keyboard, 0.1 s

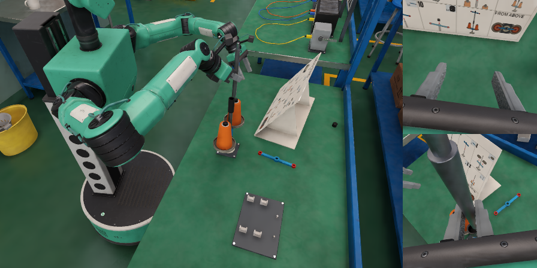R 110 533 808, 67 64 38, 50 -1 -87, 15. L 194 711 1106, 44 86 -26, -53 2 -85, 68. Base. Camera 921, -2 71 70, 100 2 0

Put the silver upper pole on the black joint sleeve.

R> a1 f1 w1 x15
